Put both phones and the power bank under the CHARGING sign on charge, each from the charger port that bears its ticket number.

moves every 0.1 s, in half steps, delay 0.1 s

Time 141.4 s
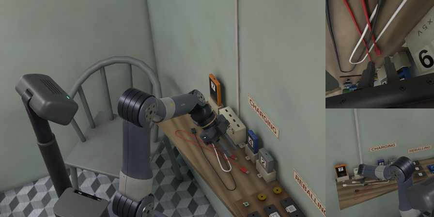C542 R524861577552577462558500581024e453765544

hold
R500500498
hold
R500500500500502500493
R502502500500508500500
R502504498500512500500
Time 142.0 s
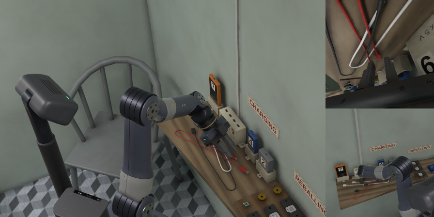C542 R525862577551577461560500580017e455766546

R502508498
R500510498500504500500
R500510498
R500510500
R500510500
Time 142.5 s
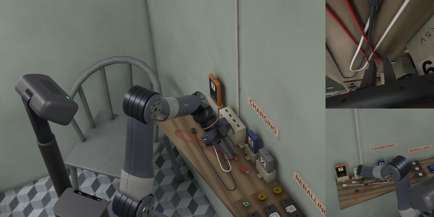C542 R525865577549577459564500577017e457767549

R500510498
R500500498
hold
hold
hold
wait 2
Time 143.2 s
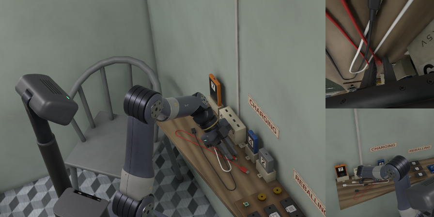C542 R525865577549577459564500577017e457767549

R500500498500500500497
hold
hold
R500498498500500500486
hold
hold
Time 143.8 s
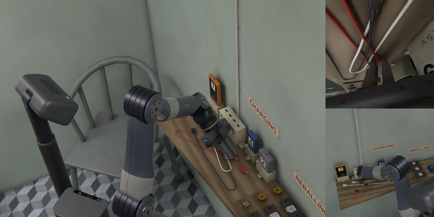C542 R525865577549577459564500577011e457767549

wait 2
R498482496
R497464494502502502500
R497452488509516509500
R498446482516532518500
R500450478524542522500
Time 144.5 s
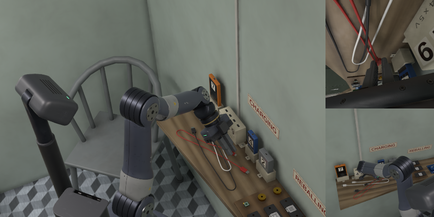C542 R524856575539582459573500569011e454765543

R504456478528546521500
R506466479530548519500
R508468479532548517500
R510470479533546515500
R512472479533546511500
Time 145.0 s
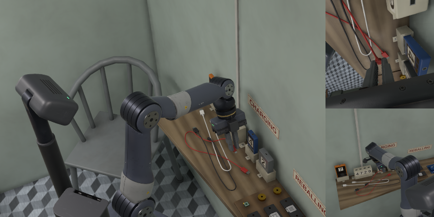C542 R526846569508597476595500531011e456764536

R514474479533548507500
R516476479536548504500
R518478480536548502500
R518480480536546498500
R520480480535546493500
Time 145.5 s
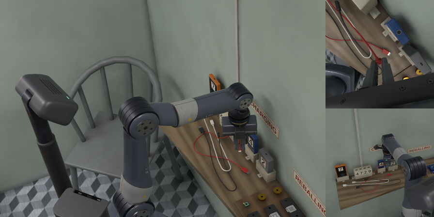C542 R531840563501600508599500487011e453763529

R520480480535546491500
R522482482533546489500
R524484482534548485500
R526486484532548481500
R526488484530546479500
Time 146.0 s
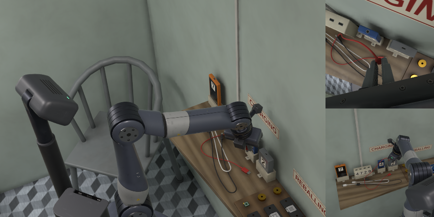C542 R537835558523591534584499445011e443762524

R527488487528546477500
R529490487525548474500
R531492489523548472500
R533494491521546472500
R533498495517540474500
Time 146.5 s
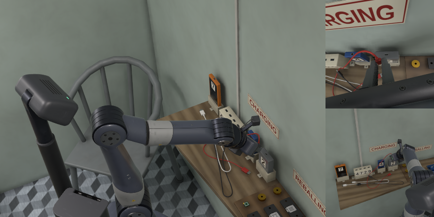C542 R545833555559573535552500415011e432762522

R528504497512532477500
R524510498505518486500
R520514500
R514510501
hold
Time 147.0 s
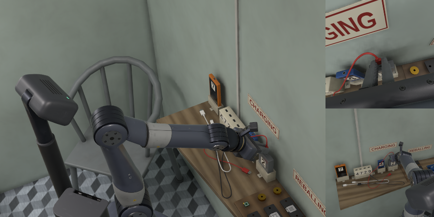C542 R551835555571564529538499408011e435761522

R500500500500500500500
hold
hold
hold
R494500501
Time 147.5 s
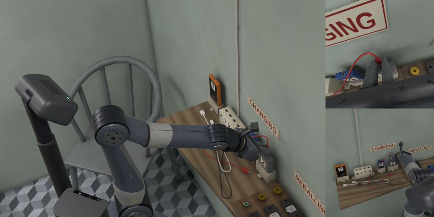C542 R551835555571564529538499408011e435761522

R490502503502502500500
R492506501
R498510500500500500500
R500510500
R500512500
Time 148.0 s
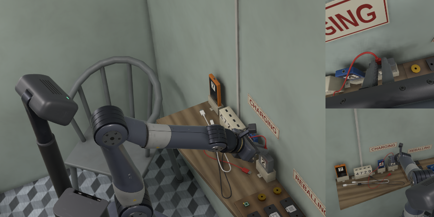C542 R550837555571564529538500407011e434761522

R500514500
R500518498
R500520498
R500524500
R500524500
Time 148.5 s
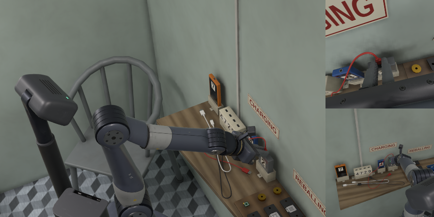C542 R550839555573562529538500407011e435761522

R500520500
R498508500
R498500500
R500498500
hold
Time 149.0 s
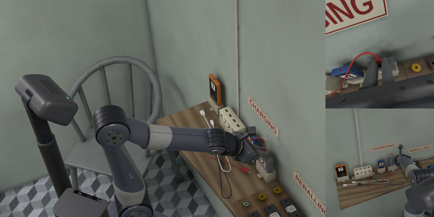C542 R549839555571564529538500407011e435761522

hold
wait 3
R500498502
hold
hold
R500498500
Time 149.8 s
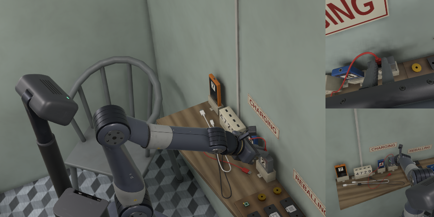C542 R550839555571564529538500407011e435761522

hold
R500498500500500500510
R500498500500500500507
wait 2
R498498500
R486492495
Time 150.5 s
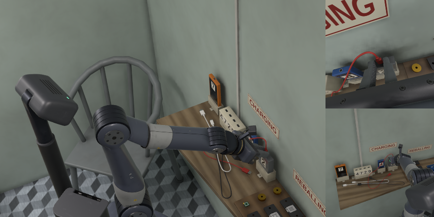C542 R550839555571564529538500407018e435761522

R471486489500498502500
R450482481497488508500
R438482478492476515500
R441490482486464523500
R453498489481456528510
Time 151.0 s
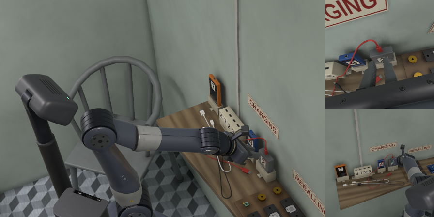C542 R538835551562571535549500413018e424762521

R462502494479454528500
R468506495477454526500
R474510497474454524500
R480512498472454521500
R484512500470454519500
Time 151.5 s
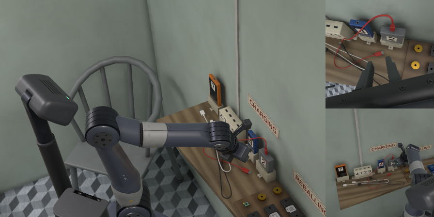C542 R529836550527589536581499442028e433761522

R486512501470454517500
R490514503468454515500
R492514503467454511500
R495516506467454507500
R497516506467456505500
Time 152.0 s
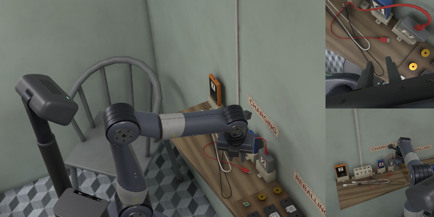C542 R525840551503599513598500481028e445762525

R499518506466454501500
R503516506466454497500
R505518509466454495500
R507520509467454493500
R509520509467454489500
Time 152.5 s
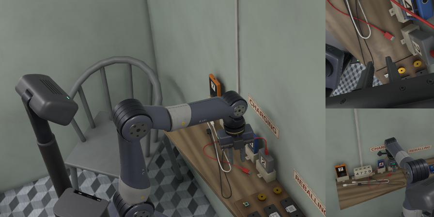C542 R526844553503599485598500520028e450762528

R513522511469454487500
R515524514471454485500
R517524514472456481500
R519528514474454477500
R521532514476456478500
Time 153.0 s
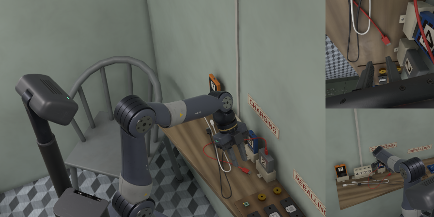C542 R530851556527589463580500559028e451763533

R521536514482464480500
R519540514487474485500
R513536509495486491500
R506528505
R502514500
